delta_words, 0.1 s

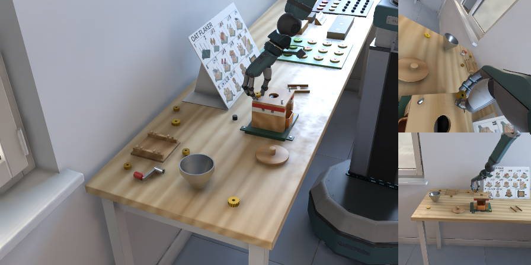R 157 710 1313, -1 100 0, -91 -1 -40, 16, tips 15 31 124, 21 63 126, 4 61 125. Base. Camera 849, -3 54 84, 100 5 0

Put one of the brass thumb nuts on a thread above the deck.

R down 5 tipaway 0 close 14t501513497i499490497m500496498 B500500500
